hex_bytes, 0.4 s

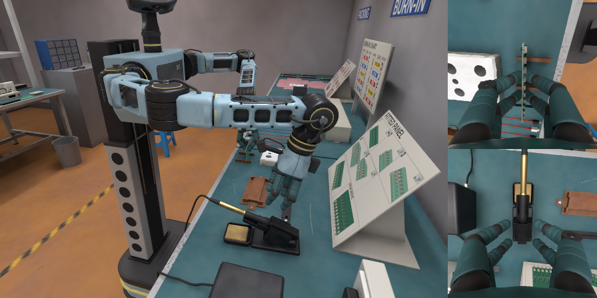R 126 370 494, -26 96 5, 19 0 98, 35, tips 19 -26 131, 19 25 131, -19 25 131, -19 -25 131. L 103 463 961, 9 100 -3, -96 9 25, 0, tips 19 7 130, 19 -5 130, -19 -5 130, -19 7 130. Base. Camera 523, 0 44 90, 100 1 0

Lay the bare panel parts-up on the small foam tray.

800800800800800800B0F8008008008008008008008008008008008007FA7E1663800800800FFF80080D8078007F180D80080080080080180C800800800
